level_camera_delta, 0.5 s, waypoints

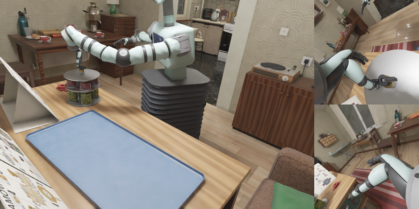R -263 384 1735, -46 29 -84, -85 11 51, 81, tips 13 -10 103, 18 89 104, 3 90 105. L -416 400 1227, 0 100 0, 17 0 -99, 65, tips 10 2 104, 18 -75 106, 3 -76 105. Base. Camera 607, 4 45 89, 100 -8 0

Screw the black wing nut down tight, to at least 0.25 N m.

R500500500500500500500 L525500513500500500492t502492501i500500500m500500500 B500500500
